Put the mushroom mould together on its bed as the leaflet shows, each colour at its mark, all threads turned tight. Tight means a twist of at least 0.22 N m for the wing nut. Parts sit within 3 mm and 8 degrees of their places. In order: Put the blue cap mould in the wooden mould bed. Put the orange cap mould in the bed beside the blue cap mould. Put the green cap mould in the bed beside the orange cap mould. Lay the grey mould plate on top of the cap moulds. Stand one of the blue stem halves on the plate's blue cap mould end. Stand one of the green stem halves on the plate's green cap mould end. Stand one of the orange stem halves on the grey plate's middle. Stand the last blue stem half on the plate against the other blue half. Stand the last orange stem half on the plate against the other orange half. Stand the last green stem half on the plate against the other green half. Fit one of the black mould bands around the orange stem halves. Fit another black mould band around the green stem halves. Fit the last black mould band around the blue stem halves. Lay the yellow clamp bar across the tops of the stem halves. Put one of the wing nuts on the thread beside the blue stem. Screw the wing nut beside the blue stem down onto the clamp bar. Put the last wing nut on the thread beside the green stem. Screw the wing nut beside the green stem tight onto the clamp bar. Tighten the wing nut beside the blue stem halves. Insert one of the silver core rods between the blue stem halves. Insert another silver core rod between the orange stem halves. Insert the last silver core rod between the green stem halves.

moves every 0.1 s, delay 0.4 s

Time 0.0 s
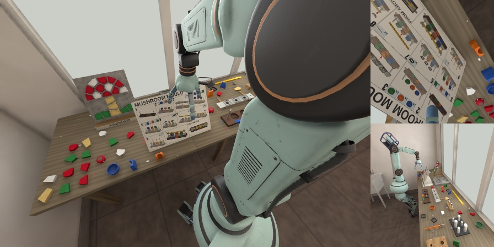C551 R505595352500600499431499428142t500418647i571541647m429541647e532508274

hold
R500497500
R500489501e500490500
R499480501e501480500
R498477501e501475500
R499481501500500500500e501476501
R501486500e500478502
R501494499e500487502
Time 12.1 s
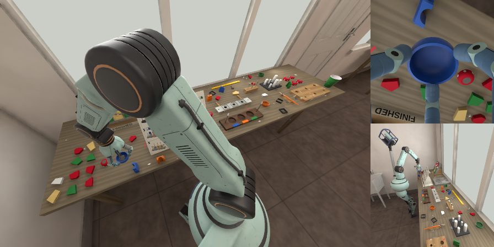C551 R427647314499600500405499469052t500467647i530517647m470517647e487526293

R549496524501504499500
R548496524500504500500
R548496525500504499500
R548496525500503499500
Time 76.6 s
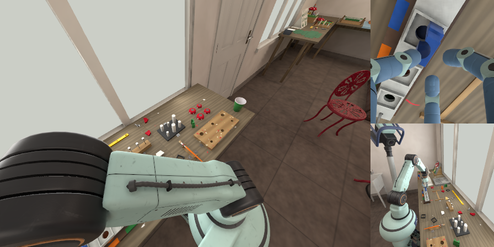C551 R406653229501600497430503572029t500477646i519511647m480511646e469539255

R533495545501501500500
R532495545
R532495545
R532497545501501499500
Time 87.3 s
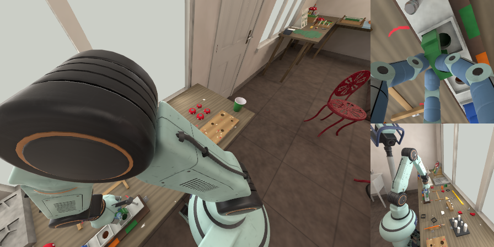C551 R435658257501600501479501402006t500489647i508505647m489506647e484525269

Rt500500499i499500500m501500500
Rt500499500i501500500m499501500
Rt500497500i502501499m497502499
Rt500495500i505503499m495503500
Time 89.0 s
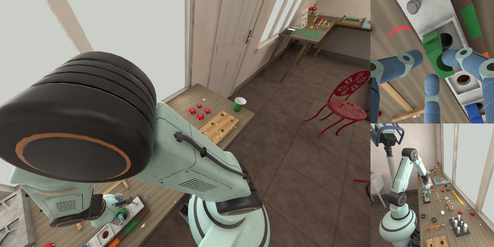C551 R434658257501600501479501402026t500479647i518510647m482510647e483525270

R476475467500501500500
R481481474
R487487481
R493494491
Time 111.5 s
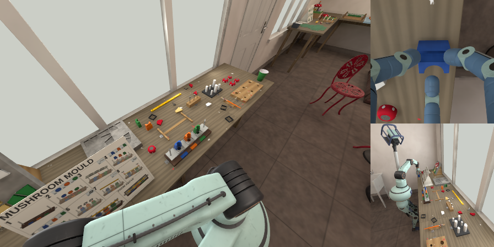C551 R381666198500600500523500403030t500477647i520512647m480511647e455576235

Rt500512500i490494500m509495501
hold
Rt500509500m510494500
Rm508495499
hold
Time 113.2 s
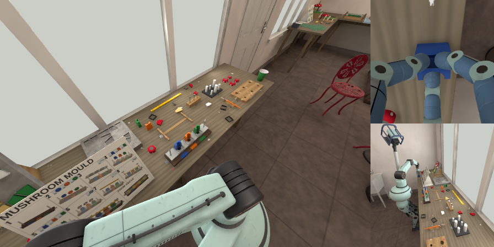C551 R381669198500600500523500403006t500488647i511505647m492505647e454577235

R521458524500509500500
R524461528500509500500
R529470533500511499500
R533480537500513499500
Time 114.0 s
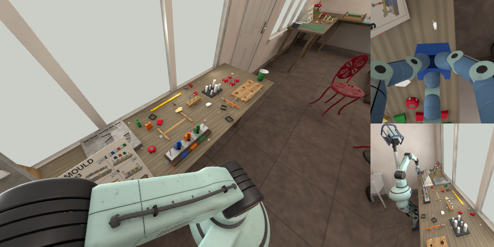C551 R394644212499600500507500400006t500488647i511505647m492505647e466546247

R536495541500514499500
R536495541500514499500
R536494541501514499500
R536494541501515499500
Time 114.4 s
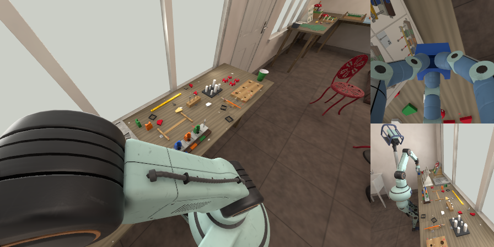C551 R409640230499600500486499401006t500488647i511505647m492505647e478531258

R536495541500515500500
R536495542500514500500
R537494542501514499500
R536494541501514499500
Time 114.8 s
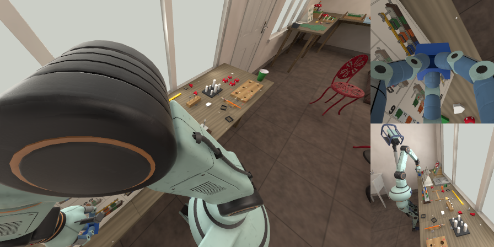C551 R425638248500600500465500406006t500488647i511505647m492505647e490521267

R534495542500514499500
R532495544500514499500
R530494547501515499500
R526494549501515499500
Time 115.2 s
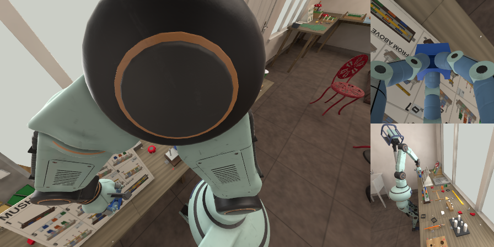C551 R440636267499600499446499416006t500488647i511505647m492505647e504514275

R523495550501515499500
R521495551501514499500
R523494551501513500500
R526495549501513500500
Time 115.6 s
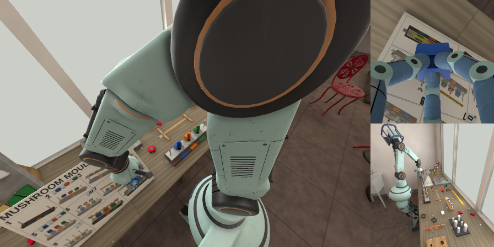C551 R454633286499600499429499430006t500488647i511505647m492505647e517510279

R530495547501513499500
R533495545501513499500
R537497540501512499500
R541503535501512499500
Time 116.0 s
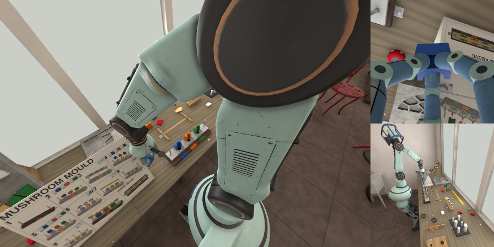C551 R464631308499600499415499447006t500488647i511505647m492505647e523509281

R541517525501511499500
R538531515501509499500
R529540508501507499500
R522544504501505499500
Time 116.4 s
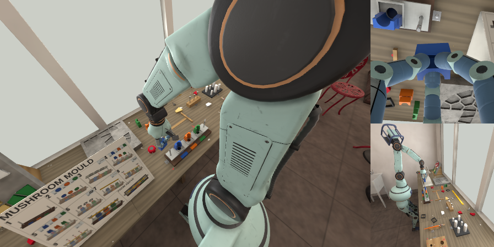C551 R479630326499600499407499464006t500488647i511505647m492505647e526509282

R512538501
R505527499
R501513498
R500504499
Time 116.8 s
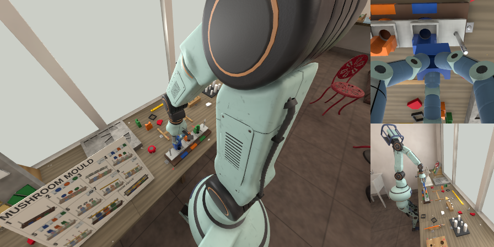C551 R494641334499600499402499478006t500488647i511505647m492505647e523510289

hold
hold
R499501501
R499503502
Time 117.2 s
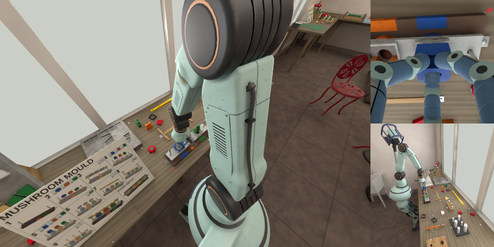C551 R498653334500600500402500480006t500488647i511505647m492505647e518514298

R498504503
R498504503
R498505503
R499505503499499500500
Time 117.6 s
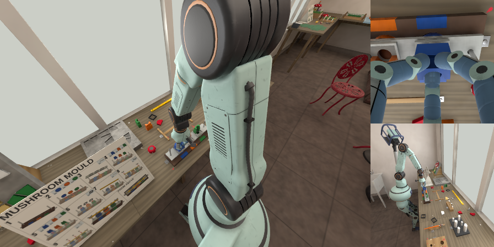C551 R498654334500600500402500480006t500488647i511505647m492505647e518514298

R499505502
R500505501
R500505500
R500505500
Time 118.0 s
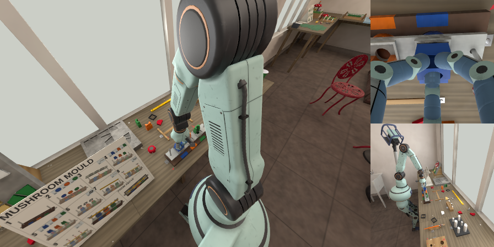C551 R497656335500600500402500480006t500488647i511505647m492505647e516515301

R500504500
hold
hold
R500499499t500501500i499500500m501499500
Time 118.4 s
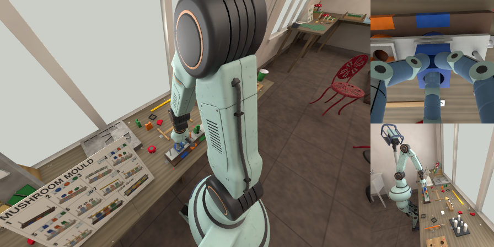C551 R497658336500600499402500479006t500488647i511505647m492505647e515517303

R501497499t500501500i499500500m501500500
R501497499t500498500i501501500m499501500
R501497498t500496500i503502500m498501499
hold
hold
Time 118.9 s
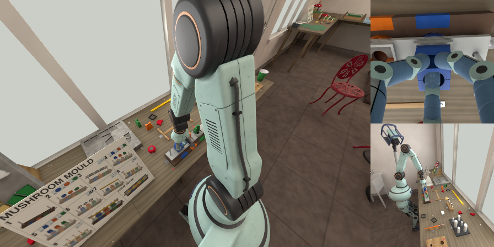C551 R497659336500600499402500479007t500488647i511505647m492505647e515517304

Rt500501500m498501500
Ri499500500m498501500
hold
R500499500
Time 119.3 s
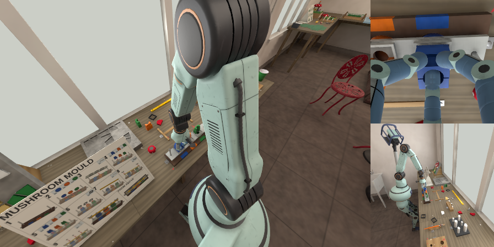C551 R497657335500600499402500479013t500484647i514506647m489507647e515516303

R499492502
R496483504
R486477512i500501500
R474476521500499500500
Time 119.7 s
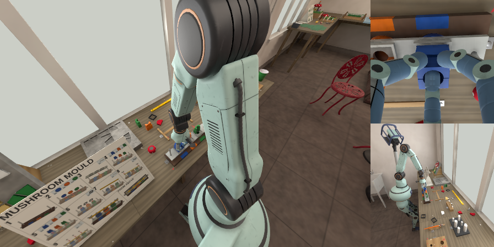C551 R497657335500600499402500479014t500485647i514507647m488508647e515516303

R464483529
R460494533500499500500
R458501535500498501500
R457504534501498501500
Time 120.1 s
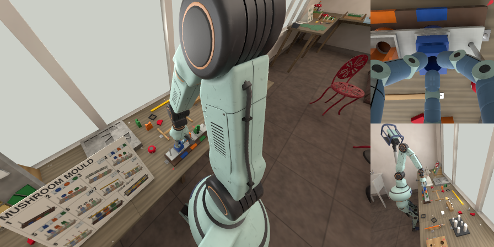C551 R494651338500600499402500479014t500485647i513507647m487508647e517514299

R458505534
R457505534501498501500
R458505534
R458505535
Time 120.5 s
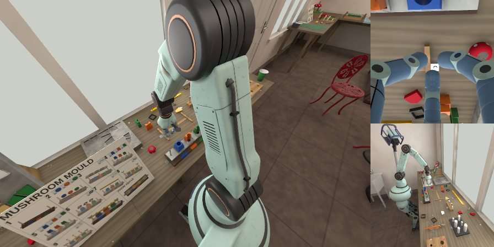C551 R478647351500600499403500477014t500485647i513508647m487508647e511519305

R460504533501499500500
R461504532501498500500
R467504527
R476503520500499501500
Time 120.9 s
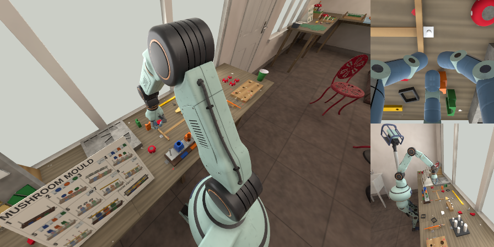C551 R459649366500600499403500475014t500485647i513508647m487508647e500529315

R488501510
R496500503
hold
hold
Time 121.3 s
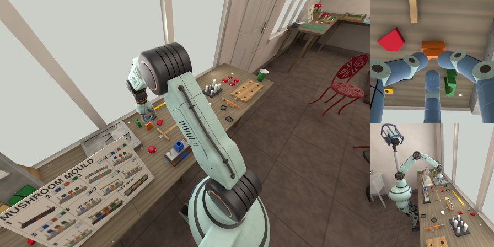C551 R442651379501600500404501473014t500485647i513508647m487508647e491541324

R500509501t500497500i502501500m498501500
R500518502t500491500i507504500m493504500
R500524502501499500500
R500525501
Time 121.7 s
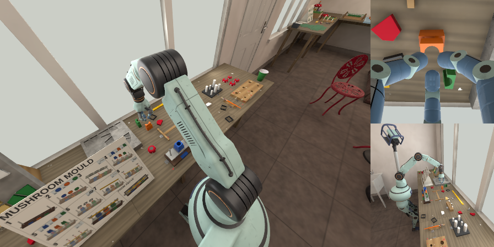C551 R439651381500600499404500472014t500485647i513508647m487508647e489544326

R500522501
R500519501
R500517500
R500515500
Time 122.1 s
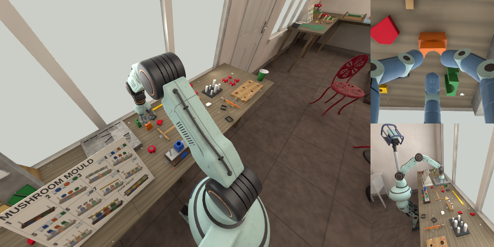C551 R439658382500600500404500472026t500478647i518510647m483510647e487547327

R500509500
hold
hold
hold
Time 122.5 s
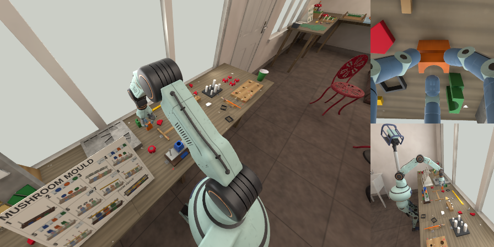C551 R439666382500600500404500471030t500477647i520512647m480512647e485552330

Rt500510500i492495500m508495500
Rt500512500i490494500m510494501
Rm510494500
Ri495497499m508495499
hold
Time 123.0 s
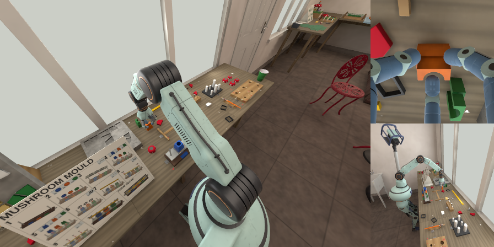C551 R439669382500600500404500471030t500477647i520512647m480512647e485553330

Rt500501499m507495497
Rt500502499i497500499m509494495
Rt500503498i496500498m511493493
Ri495500497m513492491
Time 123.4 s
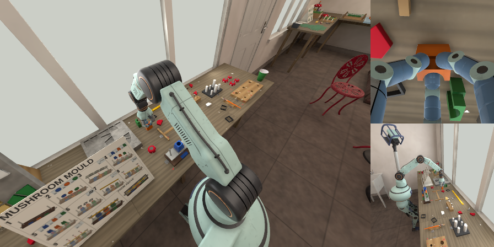C551 R439669382500600500404500471009t500488647i511506647m489506648e485553330

Rt500504497i494501497m514492490
Rt500505497i493502497m514491490
hold
R500499500
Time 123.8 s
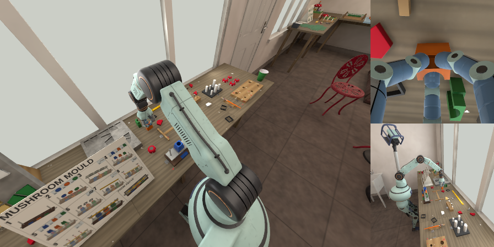C551 R439669382500600500404500471007t500487647i511505647m491505648e485553330

R500491499
R503481498
R511471495
R520463492
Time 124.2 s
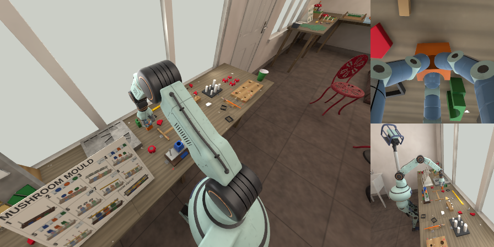C551 R439669382500600500404500471006t500488646i511505646m492505647e485553330

R526460488499501500500
R530463486
R536469484500501499500
R540475481500501499500
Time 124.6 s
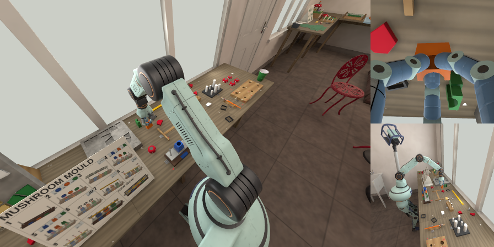C551 R441661381500600501404500471006t500488646i511505646m492505647e488548328

R544484480499502500500
R546490479499502500500
R547493479
R546493479500501499500
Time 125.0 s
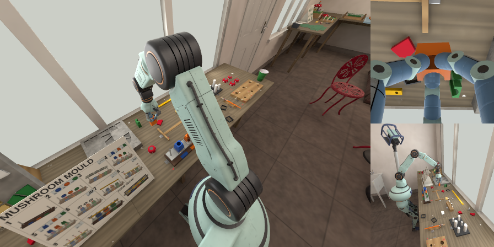C551 R454646375500600501404500473006t500488646i511505646m492505647e498532319

R546494479500502499500
R547494478
R547494478499502499500
R545495479
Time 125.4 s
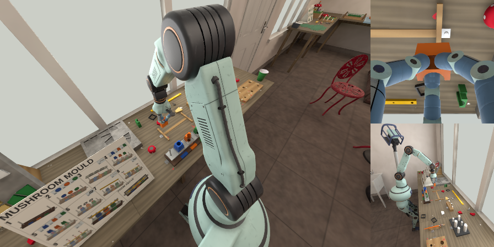C551 R474640367499600500403499475006t500488646i511505646m492505647e510521310

R544503480499501499500
R541514482500501499500
R531527487500502499500
R518535492
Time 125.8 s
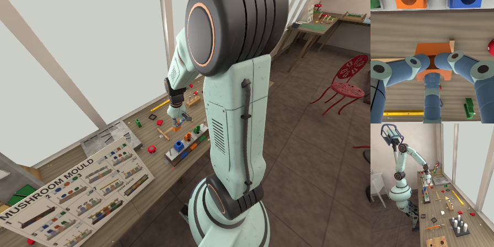C551 R494637357499600500403499477006t500488646i511505646m492505647e520514300

R508533497
R502524500
R500513499
R500504499
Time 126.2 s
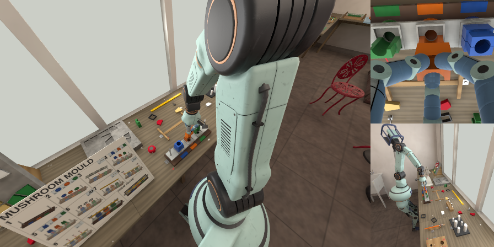C551 R511643350499600500402499480006t500488646i511505646m492505647e525512298

hold
hold
hold
R499501501
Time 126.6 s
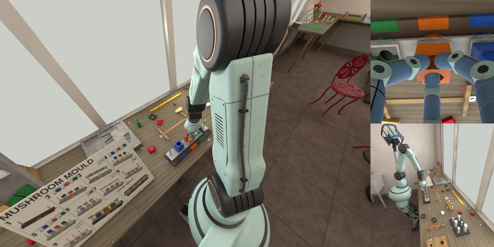C551 R513654349500600500402500480006t500488646i511505646m492505647e523516306

R497503502501499501500
R497504503
R497504503501499500500
R497504503501499501500
R497504502501499501500
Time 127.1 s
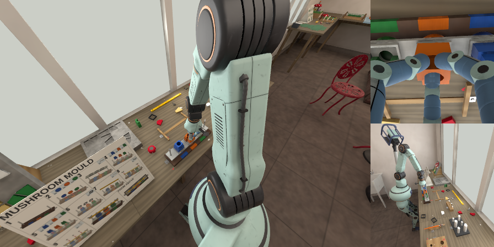C551 R513654349500600500402500480006t500488646i511505646m492505647e523516307

R498505501
R499505500
R500505500
R500505500
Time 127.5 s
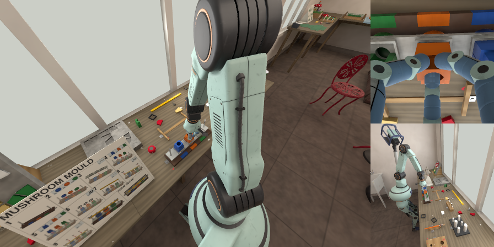C551 R512656350499600502402499478006t500488646i511505646m492505647e522517308

hold
hold
R501499499t500500501i499500501m501499500
R501498499
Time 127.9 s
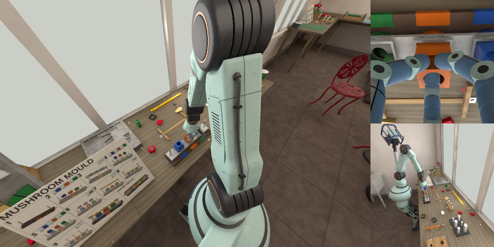C551 R511658351498600502402499478006t500488646i511505646m492505647e521518310

R501497499t500500499i500500499m500500499
R501497499t500498499i502501499m499500499
R501498499
hold
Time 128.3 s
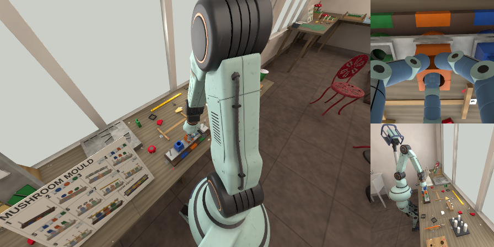C551 R512659350498600502402499478007t500488646i511505646m492505647e521519311

hold
Ri499500500
R499498500
R499490500500501500500
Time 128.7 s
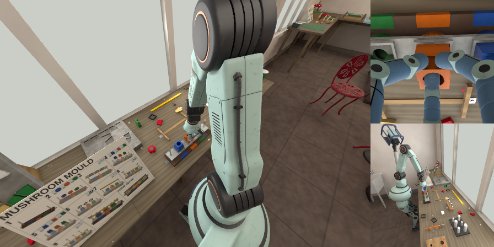C551 R512658350498600502402499478011t500486646i513506646m489506647e521518310

R496482502500502500500t500501500
R483477507500508500500i500501500m497502500
R468476514500515500500
R456483519499521500500t500499501m498502500
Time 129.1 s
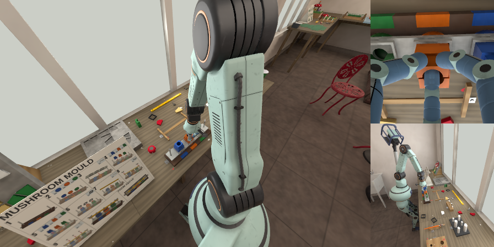C551 R512657350498600502402499478011t500485646i513506646m489506647e522518309

R449491522499524501500i501501501
R447498523499525501500
R446502523499526501500
R445504524500526501500
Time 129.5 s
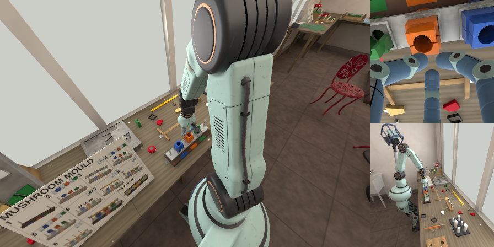C551 R502647354499600502400499494012t500486646i512507646m487507647e521515303

R445505524500526501500
R446505523500527502500
R446504524500527502500
R446504524500526501500
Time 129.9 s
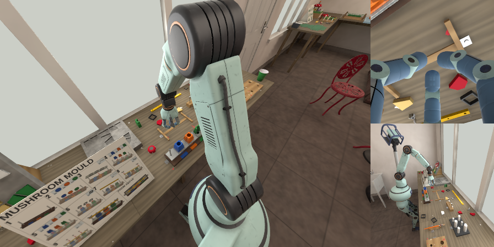C551 R479647364500600501405500532014t500485647i513507647m487508647e512521310

R446504523500526501500
R445505523500527501500
R447504524500526501500
R450504522500524501500
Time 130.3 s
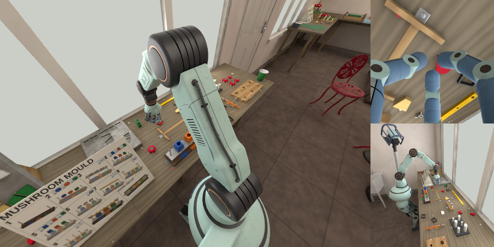C551 R455648374500600501425500566014t500485647i513507647m487508647e499531318

R454504520500522501500
R466503515500517501500
R477502510500511501500
R488501505501506501500
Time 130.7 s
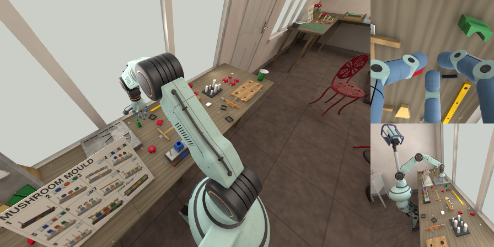C551 R431650384501600500456500590014t500485647i513507647m487508647e487547326

R496500502
hold
hold
hold
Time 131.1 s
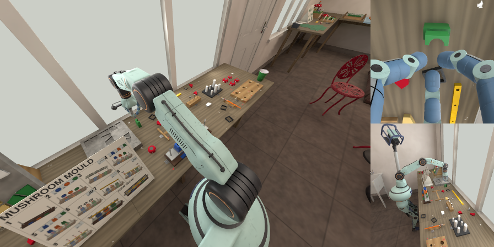C551 R418651389501600500477501597014t500485647i513507647m487508647e478564331

hold
R499509500t500492500i507504500m492504500
R497518499500501500500
R496525497
R496525497500501500500
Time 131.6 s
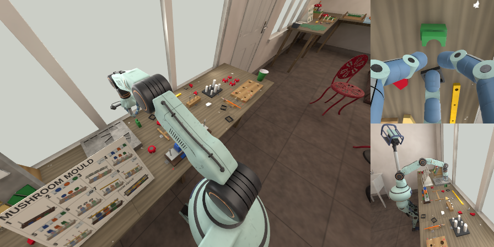C551 R417651389500600500478500597014t500485647i513507647m487508647e477564331

R498524498
R499520499
R499517499
R499515500
